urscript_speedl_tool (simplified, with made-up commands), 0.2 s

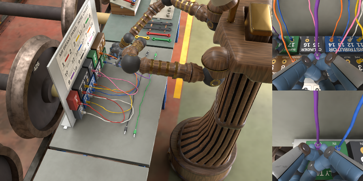R -274 1638 1728, -56 82 11, -71 -40 -58, 0, tips 0 28 135, -29 2 100, 4 16 175, -15 -4 174. L -181 1476 1481, -56 82 12, 41 41 -82, 0, tips 0 -28 135, -29 -2 100, 4 -16 175, -15 4 174. Base. Camera 1705, -3 77 64, 100 4 0

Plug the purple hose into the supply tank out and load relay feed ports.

right: speedl(in_tool([-0.025, 0.023, 0.020, 0.00, 0.00, 0.00]), a=5)
right: rq_move(255)
right: set_thumb([0.000, 0.000, 0.000])
right: set_index([0.000, 0.000, 0.000])
right: set_middle([0.000, 0.000, 0.000])
right: set_ring([0.000, 0.000, 0.000])
left: speedl(in_tool([0.000, 0.000, 0.000, 0.00, 0.00, 0.00]), a=5)
left: rq_move(255)
left: set_thumb([0.000, 0.000, 0.000])
left: set_index([0.000, 0.000, 0.000])
left: set_middle([0.000, 0.000, 0.000])
left: set_ring([0.000, 0.000, 0.000])
set_base([0.000, 0.000, 0.00])
